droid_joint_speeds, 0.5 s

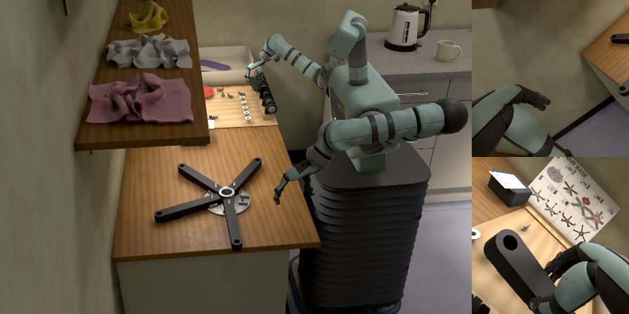R joints -8 58 54 84 110 -105 2, 316 -661 143, 0 7 -100, 100 1 0, 28, tips 12 13 104, 19 54 105, 4 54 106. L joints 63 142 -57 125 -82 51 -172, 361 468 312, 0 0 -100, -98 -18 0, 81, tips 13 10 103, 18 -89 104, 3 -90 105. Torso joints 213. Base. Camera 627 1533 1123, -9 -84 -54, -99 10 0

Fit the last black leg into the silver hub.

[-0.04, 0.07, 0.03, 0.01, 0.08, -0.03, 0.07, 0.84, 0.002, 0.000, 0.000, -0.001, -0.002, 0.000, 0.000, 0.000, 0.000, 0.00, 0.00, 0.00, 0.00, 0.00, 0.00, 0.00, 0.00, 0.000, 0.000, 0.000, 0.000, 0.000, 0.000, 0.000, 0.000, 0.000, 0.000, 0.000, 0.000, 0.000]
